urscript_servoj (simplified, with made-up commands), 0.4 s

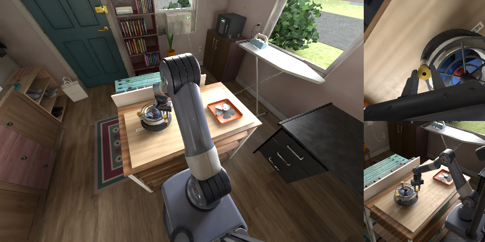R joints -4 45 80 0 54 -147, 552 32 165, 0 0 -100, 50 87 0, 28. Torso joints 578. Base. Head -22 52. Camera 11 126 797, 57 -23 -79, -37 -93 0
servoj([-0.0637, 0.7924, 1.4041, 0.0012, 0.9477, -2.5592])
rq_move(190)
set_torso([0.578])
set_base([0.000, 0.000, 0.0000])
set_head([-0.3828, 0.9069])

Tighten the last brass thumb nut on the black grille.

servoj([-0.0623, 0.7921, 1.4074, 0.0039, 0.9436, -1.6741])
rq_move(208)
set_base([0.000, 0.000, 0.0001])
set_head([-0.3799, 0.9041])
